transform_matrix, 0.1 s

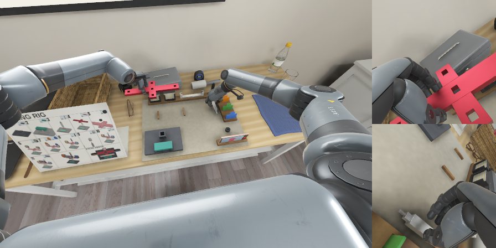R 632 -278 50, 20 -15 -97, 1 99 -15, 17, tips 17 30 123, 25 64 125, 6 64 125, -13 40 66. L 698 114 177, 0 -10 -99, -100 2 0, 29, tips 17 -23 124, 25 -69 124, 6 -68 124, -14 -43 56. Base. Head -10 58. Camera 119 -12 704, 52 -9 -85, -17 -98 0
right matrix: -0.979 0.012 0.205 0.632 -0.018 0.989 -0.145 -0.278 -0.204 -0.146 -0.968 0.050; gripper: 0.017; thumb: 0.017 0.030 0.123; index: 0.025 0.064 0.125; middle: 0.006 0.064 0.125; ring: -0.013 0.040 0.066
left matrix: -0.024 -1.000 0.000 0.698 -0.995 0.024 -0.101 0.114 0.101 -0.002 -0.995 0.177; gripper: 0.029; thumb: 0.017 -0.023 0.124; index: 0.025 -0.069 0.124; middle: 0.006 -0.068 0.124; ring: -0.014 -0.043 0.056
base: 0.000 0.000 0.000
head: -0.174 1.017

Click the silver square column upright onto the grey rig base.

right matrix: -0.980 0.012 0.199 0.633 -0.014 0.992 -0.127 -0.277 -0.199 -0.127 -0.972 0.051; gripper: 0.048; thumb: 0.017 0.012 0.123; index: 0.027 0.081 0.125; middle: 0.006 0.081 0.125; ring: -0.013 0.040 0.067
left matrix: -0.024 -1.000 0.000 0.697 -0.994 0.024 -0.105 0.114 0.105 -0.003 -0.995 0.178; gripper: 0.014; thumb: 0.022 -0.067 0.104; index: 0.024 -0.046 0.116; middle: 0.006 -0.045 0.113; ring: -0.013 -0.043 0.057
head: -0.175 1.015
